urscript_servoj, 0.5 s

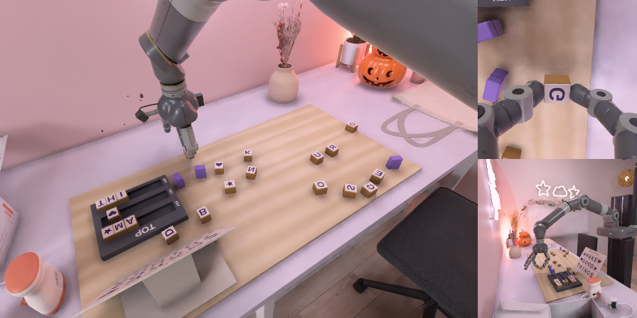R joints -5 64 -9 60 -8 63 -9, 789 0 68, 5 -1 -100, 98 -21 5, 24, tips 0 -25 176, 30 109 169, 0 22 178, -30 109 169. Torso joints 765. Base. Camera 244 214 510, 61 -44 -66, -62 -78 -5
servoj([-0.0825, 1.1145, -0.1567, 1.0439, -0.1357, 1.1010, -0.1603])
rq_move(215)
set_thumb([0.000, -0.025, 0.176])
set_index([0.030, 0.109, 0.169])
set_middle([0.000, 0.022, 0.178])
set_ring([-0.030, 0.109, 0.169])
set_torso([0.765])
set_base([0.000, 0.000, 0.0000])

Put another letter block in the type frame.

servoj([-0.2729, 0.9466, -0.1616, 1.3046, -0.1181, 0.9429, 0.0084])
rq_move(240)
set_thumb([0.000, -0.021, 0.174])
set_index([0.030, 0.108, 0.170])
set_middle([0.000, 0.016, 0.176])
set_ring([-0.030, 0.107, 0.170])
set_base([0.000, 0.000, -0.0003])
